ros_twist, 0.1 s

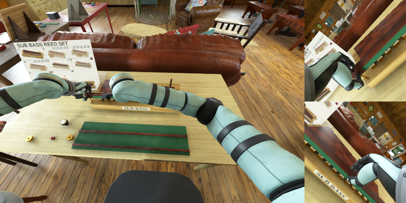R 499 121 933, 11 0 -99, 99 0 11, 16, tips 13 23 104, 20 52 106, 5 52 105. L 503 363 908, 5 0 -100, -100 -1 -5, 9, tips 14 -22 90, 15 -52 91, 5 -37 62. Base. Camera 157 7 1331, 61 4 -79, 6 -100 -1

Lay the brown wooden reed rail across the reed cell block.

right_twist: {linear: {x: 0.000, y: 0.000, z: 0.000}, angular: {x: 0.00, y: 0.00, z: 0.00}}
right_gripper: {position: 0.001}
right_thumb: {thumb_x: 0.000, thumb_y: 0.000, thumb_z: 0.000}
right_index: {index_x: 0.000, index_y: 0.000, index_z: 0.000}
right_middle: {middle_x: 0.000, middle_y: 0.000, middle_z: 0.000}
left_twist: {linear: {x: 0.000, y: 0.000, z: 0.000}, angular: {x: 0.00, y: 0.00, z: 0.00}}
left_gripper: {position: 0.000}
left_thumb: {thumb_x: 0.000, thumb_y: 0.000, thumb_z: 0.000}
left_index: {index_x: 0.000, index_y: 0.000, index_z: 0.000}
left_middle: {middle_x: 0.000, middle_y: 0.000, middle_z: 0.000}
cmd_vel: {linear: {x: 0.000, y: 0.000}, angular: {z: 0.00}}
